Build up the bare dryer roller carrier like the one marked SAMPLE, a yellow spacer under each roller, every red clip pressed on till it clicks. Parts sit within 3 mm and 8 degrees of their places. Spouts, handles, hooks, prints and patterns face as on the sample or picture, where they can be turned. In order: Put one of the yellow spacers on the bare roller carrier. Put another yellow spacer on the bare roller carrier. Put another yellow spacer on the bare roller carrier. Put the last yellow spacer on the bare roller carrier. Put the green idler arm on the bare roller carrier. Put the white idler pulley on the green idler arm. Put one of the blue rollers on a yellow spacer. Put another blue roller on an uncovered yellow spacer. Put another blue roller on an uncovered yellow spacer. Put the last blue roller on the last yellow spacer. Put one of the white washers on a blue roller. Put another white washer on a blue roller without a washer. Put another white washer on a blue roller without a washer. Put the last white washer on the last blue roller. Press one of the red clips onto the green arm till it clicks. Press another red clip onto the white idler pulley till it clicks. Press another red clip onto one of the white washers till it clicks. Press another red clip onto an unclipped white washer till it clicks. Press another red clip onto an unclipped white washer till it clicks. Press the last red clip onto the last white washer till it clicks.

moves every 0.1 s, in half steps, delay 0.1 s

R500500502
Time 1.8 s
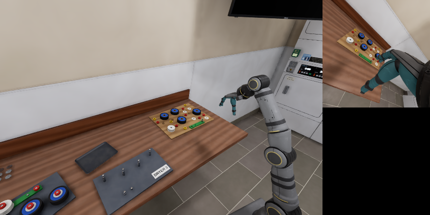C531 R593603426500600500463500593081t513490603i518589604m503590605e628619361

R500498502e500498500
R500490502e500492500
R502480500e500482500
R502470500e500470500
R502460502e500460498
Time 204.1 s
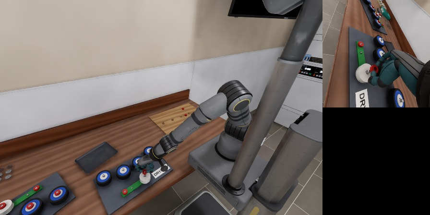C531 R484660367500600500400500510008t515524590i515553592m505537553e564554366

hold
hold
R502502502
R502506502
R502512502
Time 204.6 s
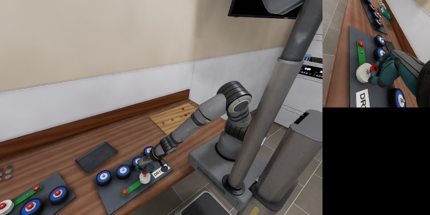C531 R484661367500600500400500510008t515524590i515553592m505537553e563555365

R500516502
R500516502
R500516502
R502516500
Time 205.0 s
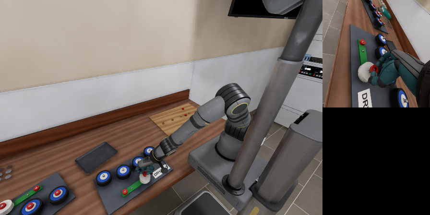C531 R485664367500600500400500510008t515524590i515553592m505537553e562556364

R504516498
hold
hold
hold
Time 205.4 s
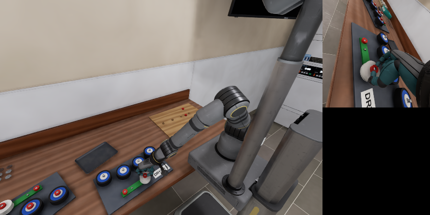C531 R485666367500600500400500510008t515524590i515553592m505537553e561558362

R500500502
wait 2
R502502502t501510496i502487494m500500501
R502506502t502519490i504480487
R502510502t503525486i506476482
R502514502t503525485
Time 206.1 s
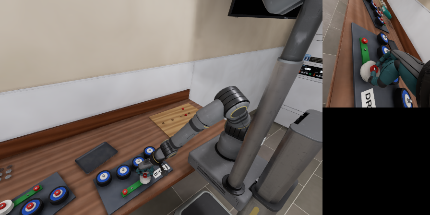C531 R485666367500600500400500510008t515524590i515552592m505537554e561558362

R502520502i506475481m500500499e491514489
R502524502e489516487
R502526502t503525484i506475482e489518485
R502526502e489518487
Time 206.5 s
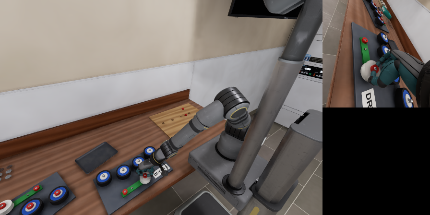C531 R485667367499600500400499510008t515524590i515553591m505537553e560559362

Re491518489
hold
R500516502
R500508502
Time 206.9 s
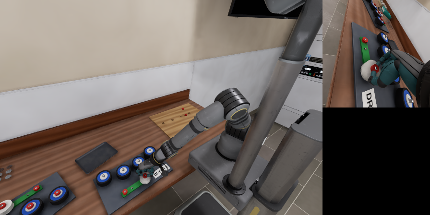C531 R485667367499600500400499510008t515524590i515553591m505537553e560560361

R500502502
R502498502
R502498502
R502498502
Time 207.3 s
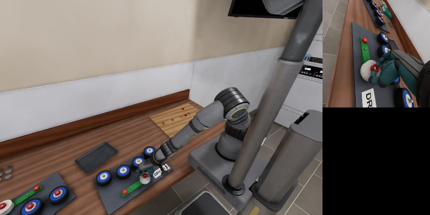C531 R485667367500600500400500510008t515525591i515553592m505537553e561559362

R500498502
hold
hold
Rt503521487i505479485
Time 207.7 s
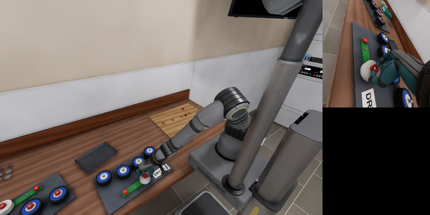C531 R485667367500600500400500510008t515525591i515552592m505537553e561559362

R502500502t501509496i502491496
Rt500499500i500501500
R500496502
R498478500t499497500i499502500
